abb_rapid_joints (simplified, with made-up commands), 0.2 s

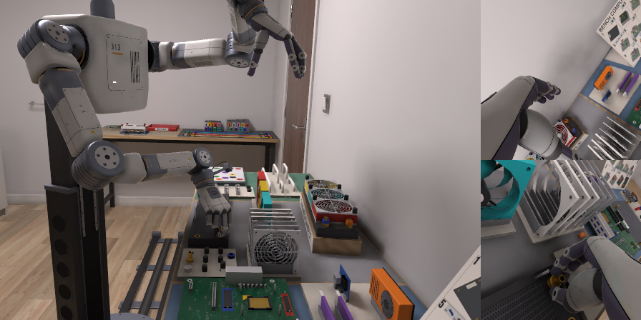R joints 34 10 -79 88 0 -95 104, 459 -5 847, 0 0 -100, 86 -50 0, 10, tips 13 33 124, 24 60 125, 6 56 125, -10 41 57, -22 41 52. L joints 93 4 -68 76 52 -98 63, 622 -61 1314, 0 0 -100, -100 0 0, 96, tips 15 12 123, 21 -106 124, 4 -106 125, -13 -107 122, -28 -104 102. Torso joints 861. Base. Camera 888 -906 1299, -37 90 -22, 92 39 3
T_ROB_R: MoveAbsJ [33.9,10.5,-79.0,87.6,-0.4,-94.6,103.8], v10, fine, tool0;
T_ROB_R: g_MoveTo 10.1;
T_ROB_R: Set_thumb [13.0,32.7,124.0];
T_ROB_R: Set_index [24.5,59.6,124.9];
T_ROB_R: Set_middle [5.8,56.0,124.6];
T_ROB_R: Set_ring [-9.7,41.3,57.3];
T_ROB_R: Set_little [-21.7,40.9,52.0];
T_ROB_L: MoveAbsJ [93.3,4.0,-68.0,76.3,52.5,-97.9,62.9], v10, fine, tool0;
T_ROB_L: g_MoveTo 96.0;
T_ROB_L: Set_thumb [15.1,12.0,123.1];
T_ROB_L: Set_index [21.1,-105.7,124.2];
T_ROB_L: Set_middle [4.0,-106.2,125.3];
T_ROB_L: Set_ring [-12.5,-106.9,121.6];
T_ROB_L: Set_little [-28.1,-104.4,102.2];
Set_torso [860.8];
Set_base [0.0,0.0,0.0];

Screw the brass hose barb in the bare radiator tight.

T_ROB_R: MoveAbsJ [31.7,1.8,-71.7,77.4,-1.5,-105.9,117.8], v300, fine, tool0;
T_ROB_R: g_MoveTo 0.0;
T_ROB_R: Set_thumb [17.8,53.8,116.9];
T_ROB_R: Set_index [22.2,49.6,121.2];
T_ROB_R: Set_middle [5.6,48.1,120.6];
T_ROB_R: Set_ring [-9.7,41.3,57.1];
T_ROB_R: Set_little [-21.3,40.7,51.9];
T_ROB_L: MoveAbsJ [93.3,4.0,-67.9,76.0,52.5,-97.7,62.7], v10, fine, tool0;
Set_base [0.0,-0.1,0.0];
